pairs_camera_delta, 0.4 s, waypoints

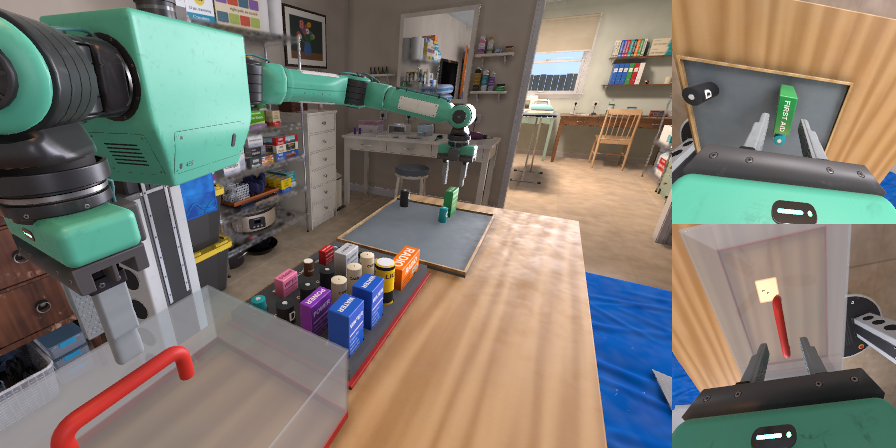R -200 97 286, 2 92 39, -85 -20 50, 46. L 389 -142 1076, 1 92 39, 82 22 -52, 44. Camera 608, -1 -92 -39

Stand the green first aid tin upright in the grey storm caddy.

R: position x=+0 y=+0 z=+0 | L: position x=+1 y=+41 z=+17
